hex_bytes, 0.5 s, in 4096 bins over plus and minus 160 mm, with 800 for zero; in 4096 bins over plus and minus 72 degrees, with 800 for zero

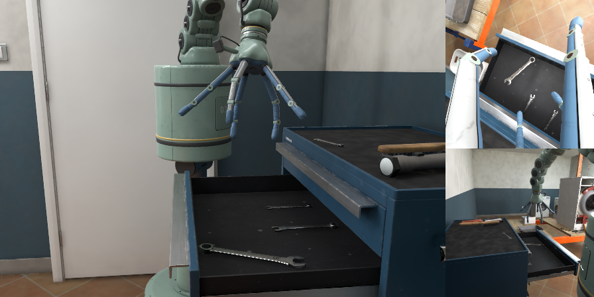R 47 126 831, -12 94 -33, 37 35 86, 161, tips 0 -87 193, 134 -44 169, 51 70 193, -51 70 193, -134 -44 169. Camera 400, 0 20 98, 100 0 0

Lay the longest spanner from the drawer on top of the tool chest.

6A860AE5A9A77EC79811580077B7D98207F57E084886F7DA7B886F7DA7E07F57E0
